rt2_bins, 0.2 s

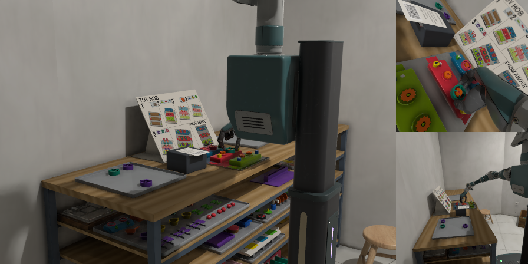R 482 -504 46, -1 0 -100, 88 47 -1, 34, tips 15 21 124, 24 70 125, 6 69 125, -10 43 56, -22 41 51. Base. Camera -500 1061 484, 58 -79 -20, -80 -59 0

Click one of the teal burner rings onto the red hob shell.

0 128 128 125 128 128 128 206 129 132 126 127 126 127 128 126 127 128 128 128 128 128 128 128 128 128
